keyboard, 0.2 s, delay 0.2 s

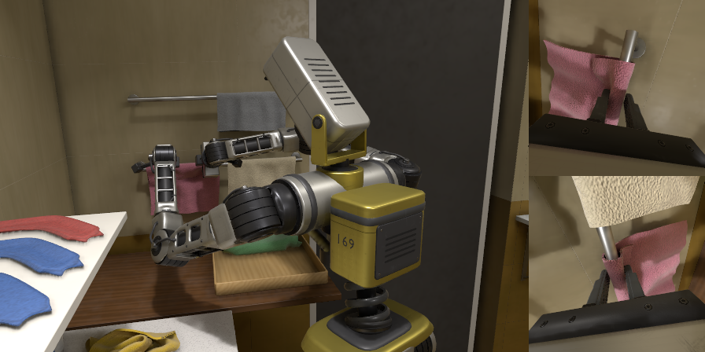R -214 251 1277, -33 35 88, 6 94 -34, 27. L -347 250 1254, -26 34 90, -5 -94 34, 27. Base. Camera 571, -1 23 97, 100 3 0

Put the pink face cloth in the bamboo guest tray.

R> f3 s1 x6 L> d1 f3 s1 x6
